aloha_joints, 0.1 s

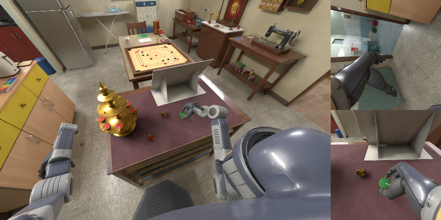R joints 88 14 -64 107 43 -72 13, 473 -277 877, 19 54 -82, 94 -34 0, 20, tips 15 22 124, 15 71 125, 6 44 65, -9 41 57, -21 40 52. L joints 27 46 -32 35 -22 -105 66, 431 468 762, -64 1 -77, -1 -100 0, 96, tips 15 12 123, 21 -106 124, 4 -106 125, -13 -107 122, -28 -104 102. Torso joints 581. Base. Head -20 50. Camera 106 -26 1438, 60 -22 -77, -34 -94 0
[0.479, 0.799, -0.562, 0.611, -0.380, -1.832, 1.148, 1.00, 0.015, 0.012, 0.123, 0.021, -0.106, 0.124, 0.004, -0.106, 0.125, -0.013, -0.107, 0.122, -0.028, -0.104, 0.102, 1.544, 0.239, -1.114, 1.859, 0.742, -1.255, 0.218, 0.21, 0.015, 0.022, 0.124, 0.015, 0.071, 0.125, 0.006, 0.044, 0.065, -0.009, 0.041, 0.057, -0.021, 0.040, 0.052, 0.581, 0.000, 0.000, 0.000, -0.349, 0.873]

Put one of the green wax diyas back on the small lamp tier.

[0.478, 0.800, -0.562, 0.609, -0.380, -1.831, 1.148, 1.00, 0.015, 0.012, 0.123, 0.021, -0.106, 0.124, 0.004, -0.106, 0.125, -0.013, -0.107, 0.122, -0.028, -0.104, 0.102, 1.404, 0.398, -1.076, 1.881, 0.833, -1.295, 0.339, 0.05, 0.016, 0.035, 0.122, 0.017, 0.059, 0.123, 0.006, 0.044, 0.064, -0.010, 0.042, 0.057, -0.021, 0.041, 0.052, 0.581, 0.000, 0.000, 0.000, -0.348, 0.873]
